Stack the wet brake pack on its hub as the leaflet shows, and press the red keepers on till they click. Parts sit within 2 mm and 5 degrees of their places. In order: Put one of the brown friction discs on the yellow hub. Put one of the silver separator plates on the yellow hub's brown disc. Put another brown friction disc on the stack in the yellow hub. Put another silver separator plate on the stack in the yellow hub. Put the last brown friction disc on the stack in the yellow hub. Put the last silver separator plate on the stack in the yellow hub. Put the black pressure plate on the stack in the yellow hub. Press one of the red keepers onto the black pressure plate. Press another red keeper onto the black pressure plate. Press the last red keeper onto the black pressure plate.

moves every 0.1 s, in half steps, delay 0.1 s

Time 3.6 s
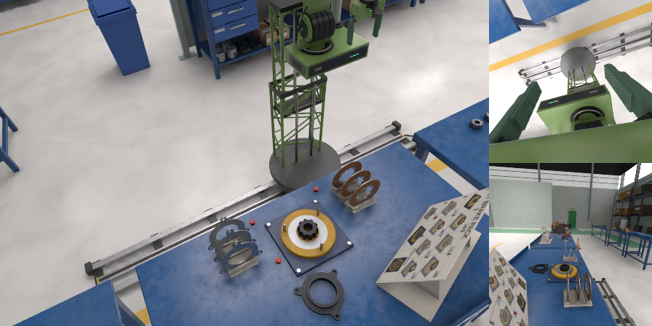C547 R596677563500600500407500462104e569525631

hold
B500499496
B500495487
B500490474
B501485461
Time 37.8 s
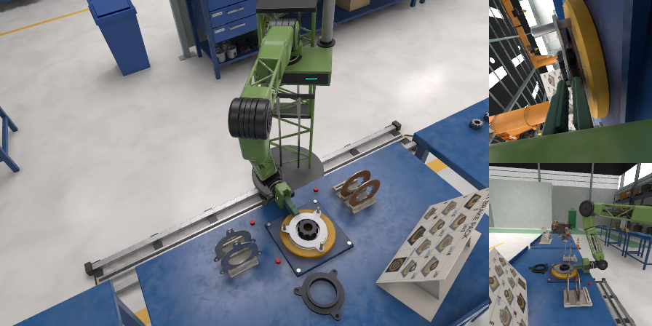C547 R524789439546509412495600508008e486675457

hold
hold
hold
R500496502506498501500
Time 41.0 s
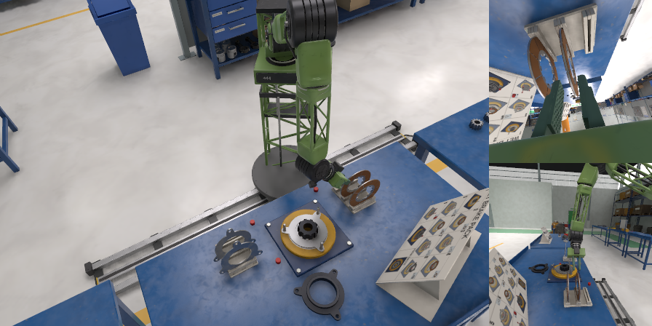C547 R573769466560574530455500589023e534610475

hold
R502502500
R511514504
R523524509
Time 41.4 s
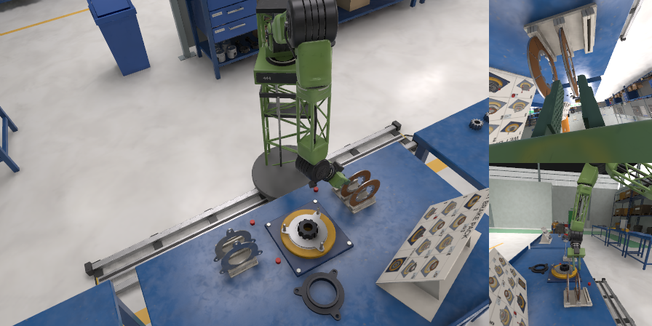C547 R574770466560574530455501589023e534611475

R526530511
R522528513
R513516507
hold
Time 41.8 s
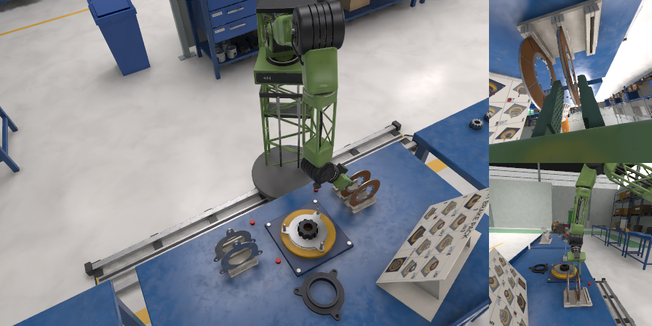C547 R578775468560574530455500589023e538615473

R500500500
R500500500502500500477
hold
hold
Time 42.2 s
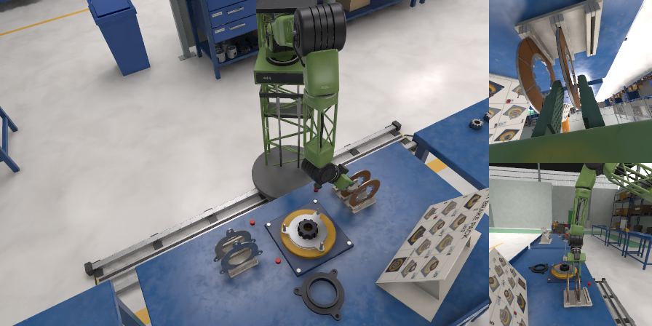C547 R579776468560574530455500589017e539616473

hold
hold
hold
hold
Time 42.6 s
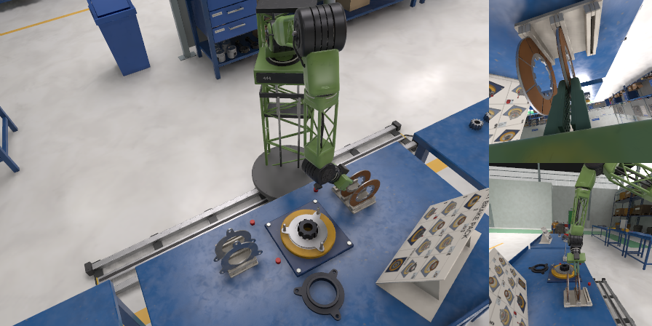C547 R579776468560574530455500589004e539616473

hold
R500480500
R498460500
R485442501496502499500
R469434502492502498500
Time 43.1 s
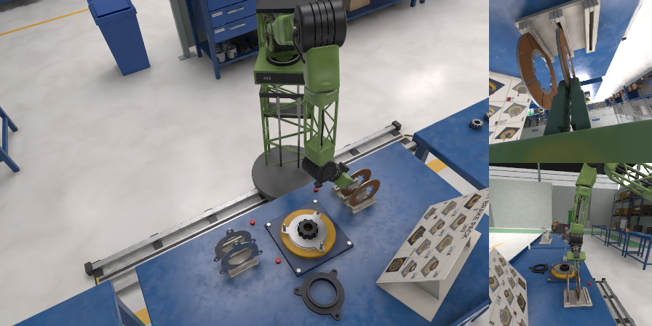C547 R579770468560575530455500589004e538609476

R442432497486504497500
R422440493478508496500
R415454487471510494500
R420468482466510495500
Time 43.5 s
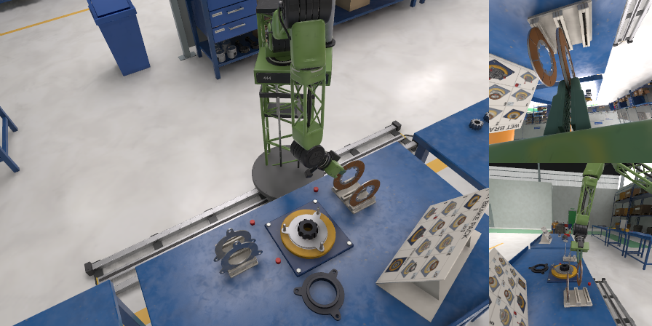C547 R565757467562577517460513591004e524595485

R429480476464510497500
R436490473464510495500
R442498472464510495500
R448502473464510495500
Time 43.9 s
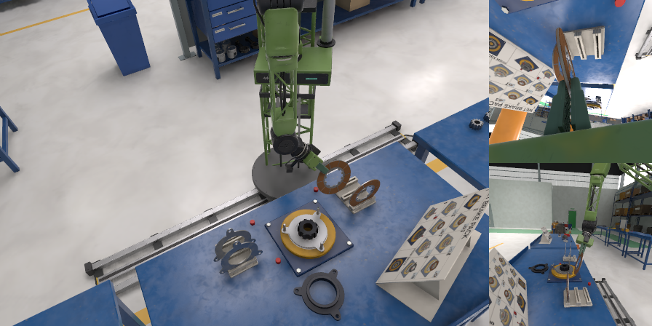C547 R550754462565576491467538587004e510592488

R455506471464510495500
R459512469464510495500
R462518468464512495500
R465520469464512495500
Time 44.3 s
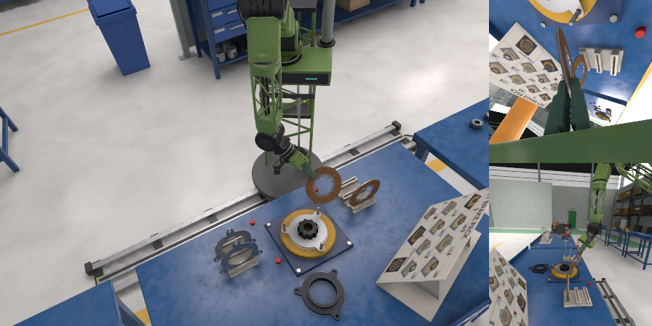C547 R541756455565568467475561576004e500598485

R468522467464510495500
R470526467464510495500
R474530466464510495500
R476530465463510493500
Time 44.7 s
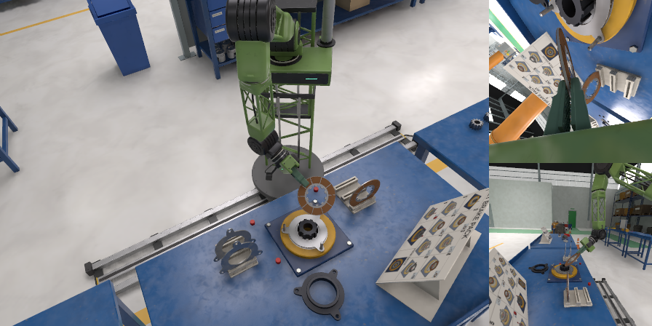C547 R533761448563555445482579559004e492612477

R481532464463510493500
R480536465462512495500
R484540466462512495500
R486542467463510493500
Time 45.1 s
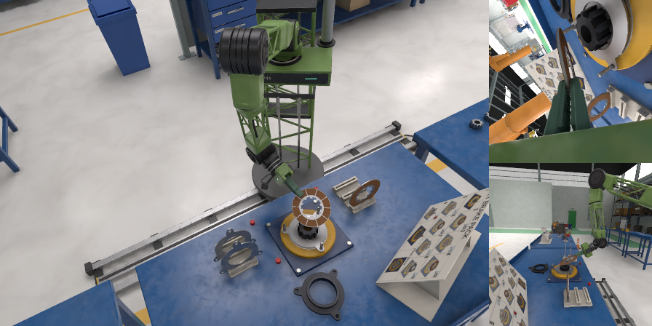C547 R529768441559536428489592537004e487634468

R488544467465510493500
R491542472466510495500
R498536481475508495500
R502528490482504496500
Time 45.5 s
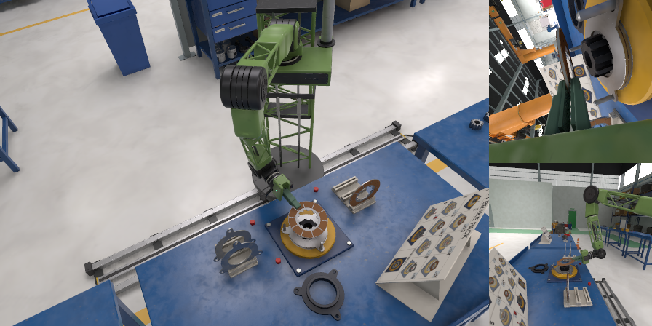C547 R526777434554515417493599514004e486656461

R503512496
R502504500496500497500
hold
hold
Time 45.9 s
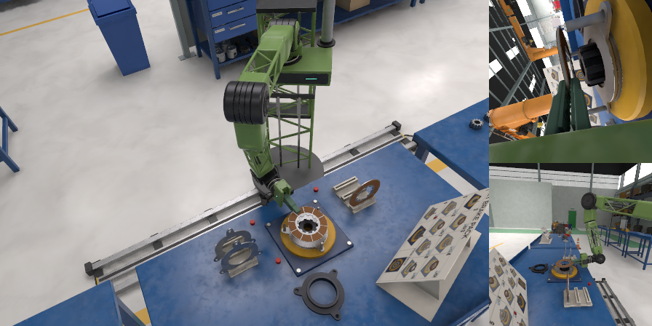C547 R526780434553510416495599509004e486661460

R502506498496500499500
R504514499
R502522498
R500520500
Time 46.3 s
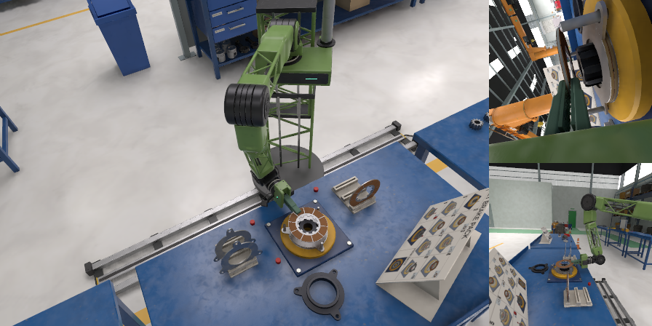C547 R527782433553509416495600507004e487665459

R500520500
R502520500
R500520500
R498520500
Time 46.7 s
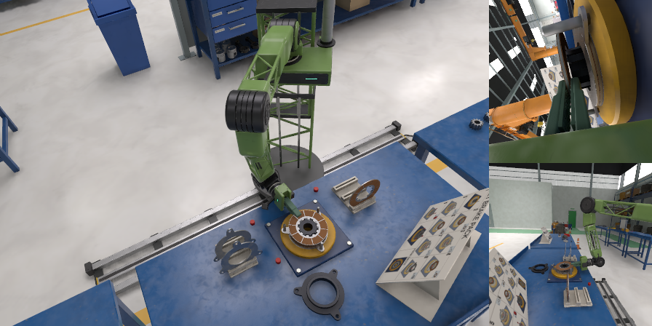C547 R527786433554508416495600506004e486670458

R500512498
R502502498498500500500
hold
hold
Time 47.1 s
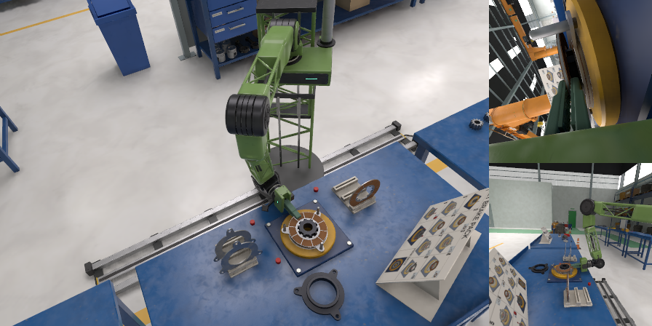C547 R526789433553509416495600507004e486672458

R500500498500500500514
R500500498500500500504
R497498505
R488496518
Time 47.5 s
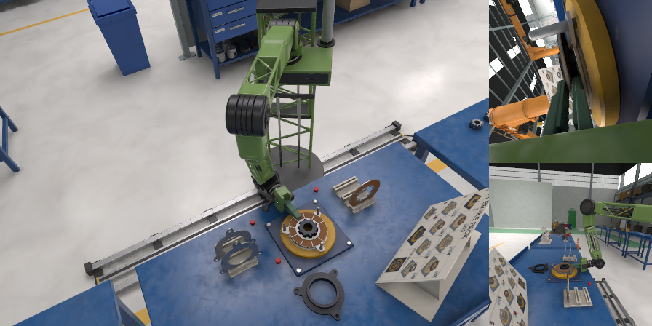C547 R526789433554509416494600507010e486671458

R482496529
R480496531
R485498524
hold
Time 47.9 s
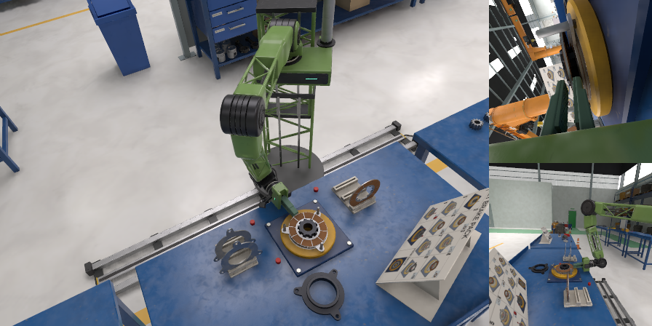C547 R523788439553509416495600507010e480672459

hold
hold
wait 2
R498500500
hold
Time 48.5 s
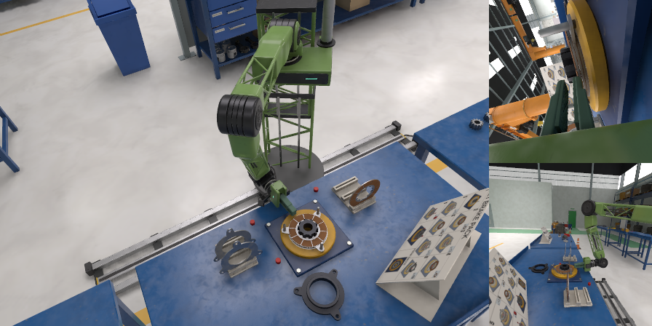C547 R522788439554509416495600507010e480672459

hold
hold
R497492504506496499500
R491480506515492499500
R476458507523490498500
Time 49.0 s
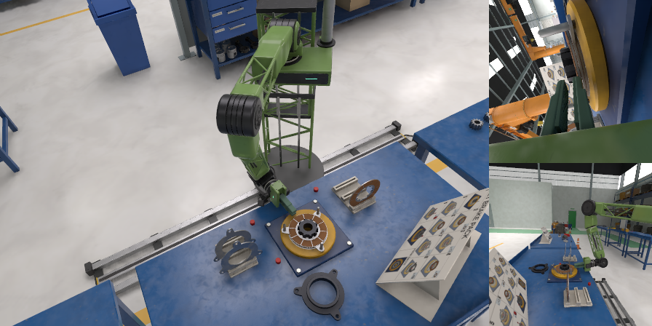C547 R522787440555511417495599510010e477667461

R462442507531486500513
R446430504533484498500
R437426500535484499500
R430430492535484499500
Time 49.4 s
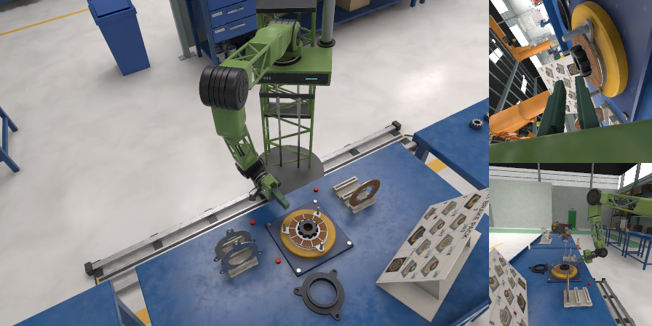C547 R513774441563527427495595530023e466639472

R425430487535484499500
R418436482535482499500
R415442477535482499500
R412452470535484501500
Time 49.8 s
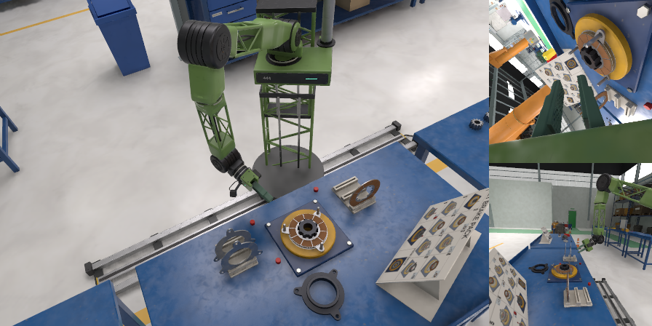C547 R496760438571542444491585552023e456617487

R411462466536484501500
R414472460537484499500
R415482457537484499500
R420494453537484499500
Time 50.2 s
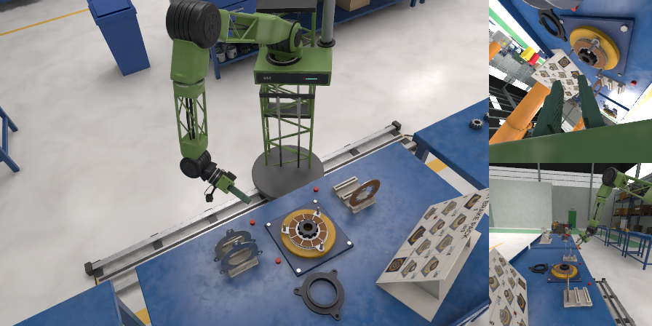C547 R477752430577554466483568571023e451613493

R424504450535484497500
R427514447535484497500
R431524446535484499500
R439534447535484499500
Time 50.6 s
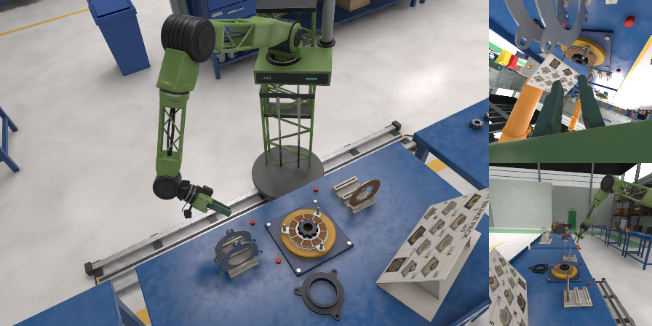C547 R461753419580559491474548584023e445629487

R447540449533486498500
R459544451531486498500
R470546457527488497500
R477548461527488497500
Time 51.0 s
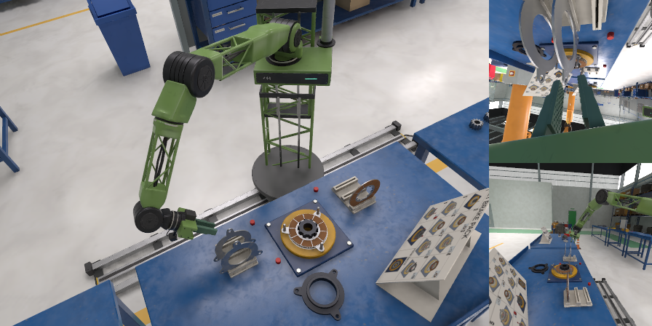C547 R449762409580558514465526590023e443656478

R486548469527488497500
R495548475527488497500
R505538487521490498500
R511526498517492497500
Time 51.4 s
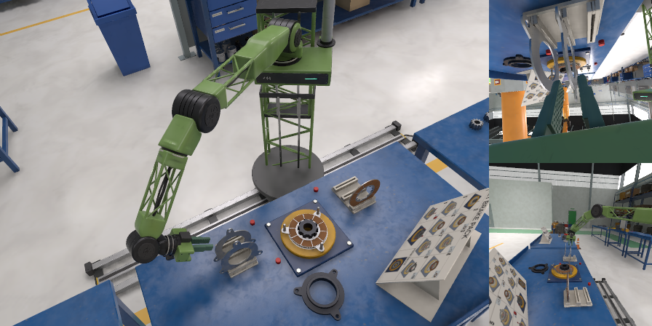C547 R446771403578553532457508590023e444685472

R511510504511496498500
hold
hold
hold
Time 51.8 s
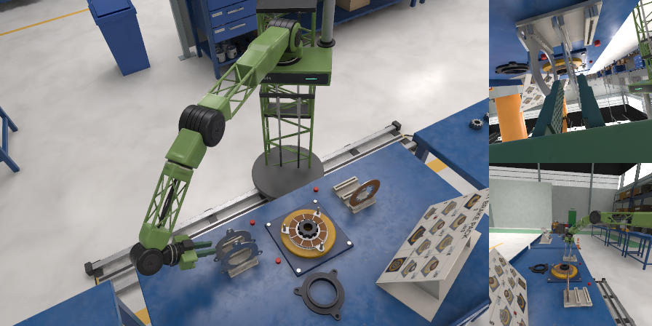C547 R447774403578550538455503589023e445690471

hold
hold
hold
R502502498
hold
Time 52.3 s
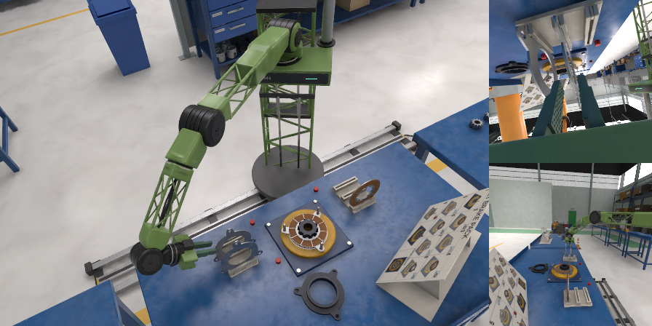C547 R448774403578550538455503589023e445690471

hold
hold
R513508509
R525516517
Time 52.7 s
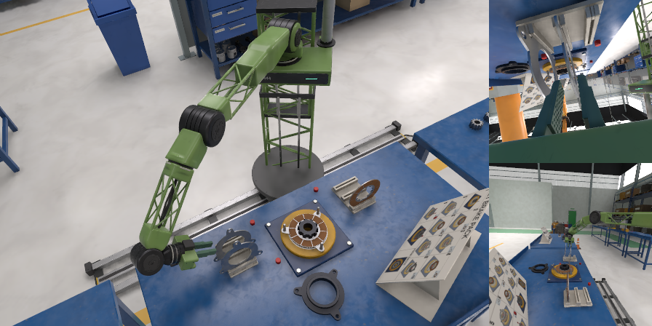C547 R449775403578550538455503589023e446689471

R531518518
R526516513
R517510507500500500500
hold
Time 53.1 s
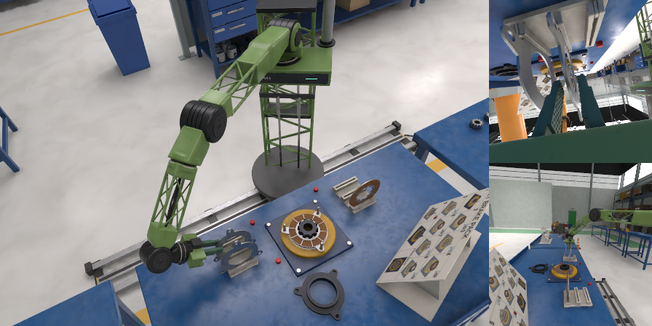C547 R454778406578550538455503589023e448684470

hold
R498500500500500500477
hold
hold
